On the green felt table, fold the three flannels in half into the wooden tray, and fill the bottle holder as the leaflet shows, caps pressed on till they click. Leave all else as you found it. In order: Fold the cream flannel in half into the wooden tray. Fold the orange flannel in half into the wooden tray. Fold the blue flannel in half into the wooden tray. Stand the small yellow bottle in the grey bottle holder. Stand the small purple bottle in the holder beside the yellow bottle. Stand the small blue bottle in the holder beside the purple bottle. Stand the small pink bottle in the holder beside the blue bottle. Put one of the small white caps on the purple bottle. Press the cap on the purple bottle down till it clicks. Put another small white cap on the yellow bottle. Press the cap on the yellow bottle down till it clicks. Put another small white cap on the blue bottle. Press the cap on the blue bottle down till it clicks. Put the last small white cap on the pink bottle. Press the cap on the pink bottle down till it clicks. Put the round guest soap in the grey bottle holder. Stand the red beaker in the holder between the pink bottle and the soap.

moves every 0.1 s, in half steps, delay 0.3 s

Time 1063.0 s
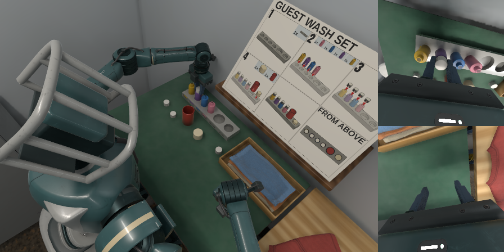C554 R541706316514599510561500421064e540650235 L519715458499600500561500421027e446659441

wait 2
L500504500
L500510500
L499516502
L499520502
L499524502
L499526502
L499528502
hold
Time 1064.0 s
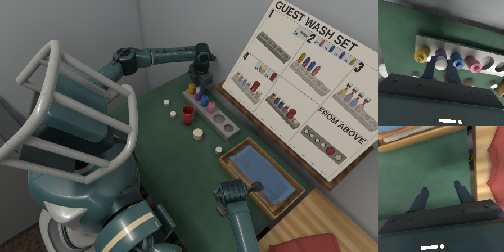C554 R541706316514598511561500421064e540650235 L519716458500600500561500421027e446660441

L499530502
hold
L497530501
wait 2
L497532501
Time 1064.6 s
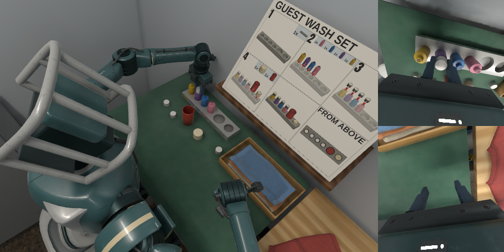C554 R541706316514598511561500421064e540650235 L519716458500600501561500421027e446660441

L497536501
L497540501
L497544501
L497546501
hold
L497548501
hold
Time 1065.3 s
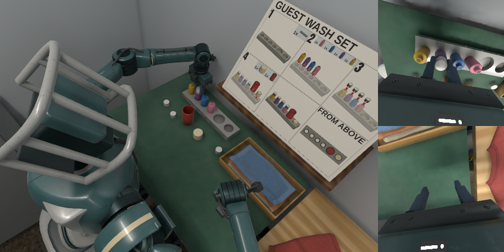C554 R541705315514598511561500421064e540650235 L519716458501600501561500421027e446660441

hold
L497550501
hold
hold
L497548501
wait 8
L497552501
hold
L497554501
hold
L497556501
hold
hold
hold
hold
L497552501
L497548501
L497544501
L497540501
L497536501
L497532501
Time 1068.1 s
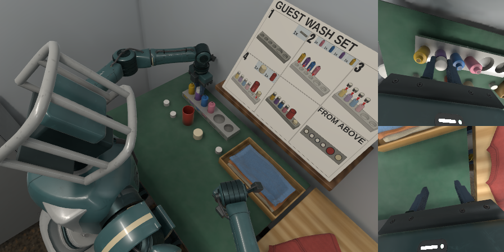C554 R541705315514598511561500421064e540650235 L519716458501600501561500421027e446660441

L497530501
L497526501
L497522501
L497520501
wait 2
L497516501
L497512501
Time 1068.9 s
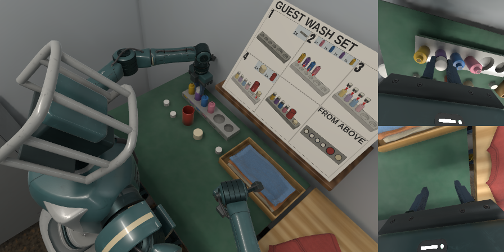C554 R541705316514599511561500421064e540650235 L519716458500600501561500421027e446660441

L497508501
L497504501
L498502499
L500498500
L500496500
L500494500
L500496500
hold
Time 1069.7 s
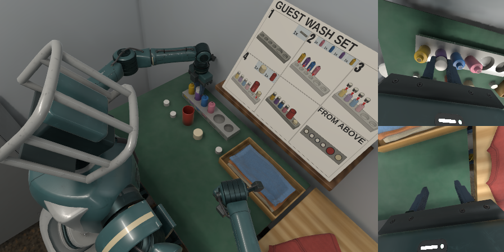C554 R541706316514599510561500421064e540650235 L519716458499600500561501421027e446660441

hold
L500496500
L500492500
L500492500
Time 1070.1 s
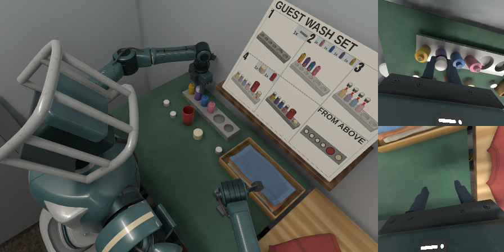C554 R541705316514599510561500421064e540650235 L519715458499600500561501421027e446660441

L500492500
L500492500
L500492500499502497500
L500494500
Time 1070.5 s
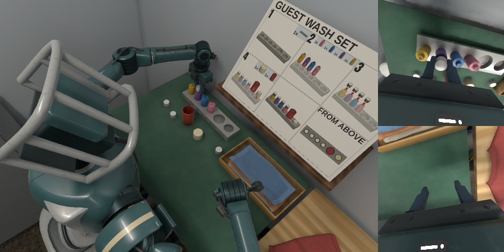C554 R541706316514599510561500421064e540650235 L519713458499600500561501421027e446659441

L500498500500500500500
hold
hold
hold
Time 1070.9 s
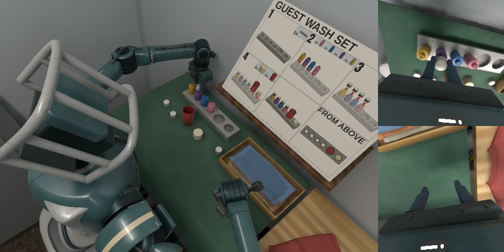C554 R541706316514599510561500421064e540650235 L519712458501600500561500420027e445658441

L500502500
L501504498
L501506498
L500506500
L500508500
L500508500
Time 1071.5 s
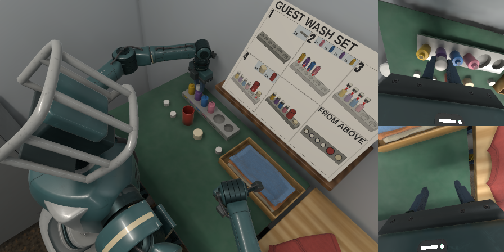C554 R541706316514599510561500421064e540650235 L519712458500600500561500421027e446659441

L500510500
L500510500
L500510500
L500510500
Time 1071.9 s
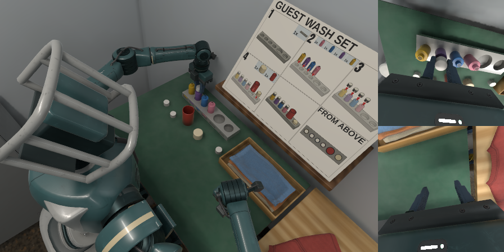C554 R541706316514599510561500421064e540650235 L519713458500600500561500421027e446659441

L500510500
L500508500
L500500500
hold
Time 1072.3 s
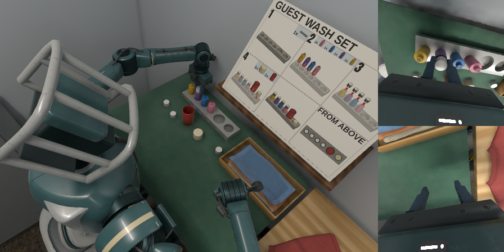C554 R541706316514599510561500421064e540650235 L519716457500600500561500421027e446660441

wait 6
L500500500500500500507
hold
L500500500500500500510
L500500500500500500508
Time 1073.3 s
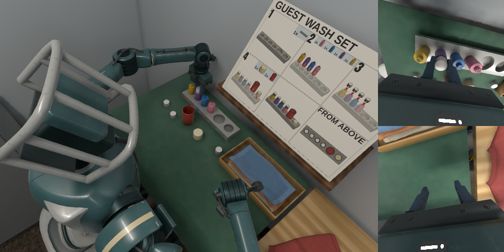C554 R541706316514599510561500421064e540650235 L519716457500600500561500421027e446661441

hold
L500496500
L500488500
L500482500
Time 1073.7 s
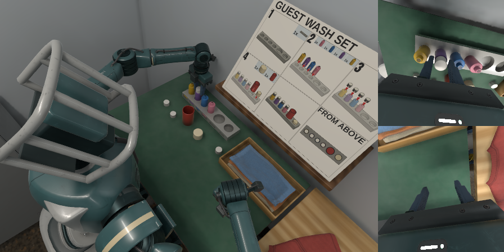C554 R541706316514599510561500421064e540650235 L519716457500600500561500421035e446660441

L500482500
L500482500
L500482500
L500486500
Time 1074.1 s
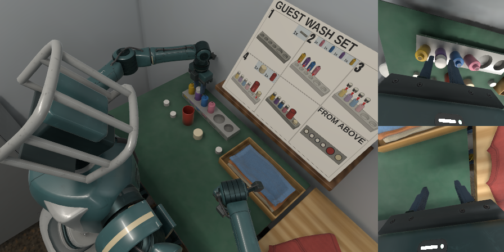C554 R541706316514599510561500421064e540650235 L519713458500600500561500421035e446659441

hold
hold
L500502500500500500488
hold
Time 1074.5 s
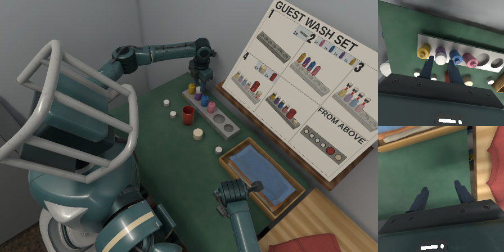C554 R541706316514599510561500421064e540650235 L519710458500600500561500421035e446658441

hold
hold
L500500500500500500489
hold
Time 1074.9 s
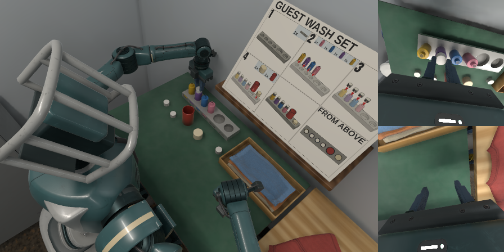C554 R541706316514599510561500421064e540650235 L519710458500600500561500421023e446658441

L500500500500498500486
hold
L500502500
hold
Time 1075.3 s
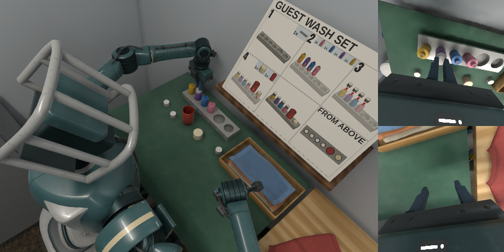C554 R541706316514599510561500421064e540650235 L519710458500600500561500421004e446658441

L500504500
L500506500
L500506500
L500506500
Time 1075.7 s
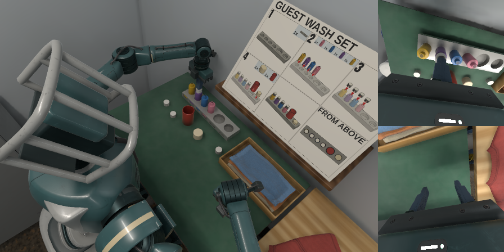C554 R541706316514599510561500421064e540650235 L519710458500600500562500421000e446658441

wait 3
L500512500
L500518500
L500524500
L500530500
L500536500
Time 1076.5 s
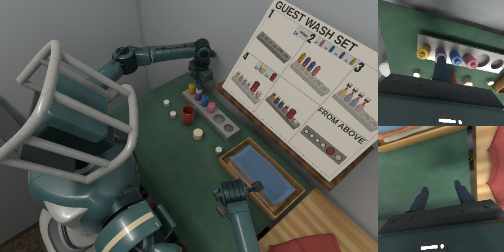C554 R541706316514599510561500421064e540650235 L519711457500600500562500421000e446659441

L499540502
L499542502
L499546502
L499548502
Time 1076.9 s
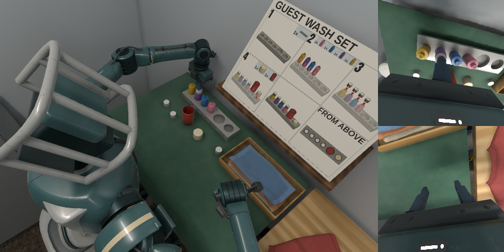C554 R541705315514598511561500421064e540650235 L519711457501600501562500421000e446659441

hold
L499550502
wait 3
L499552502
hold
hold
L499542502
L499534502
L499524502
L499516502
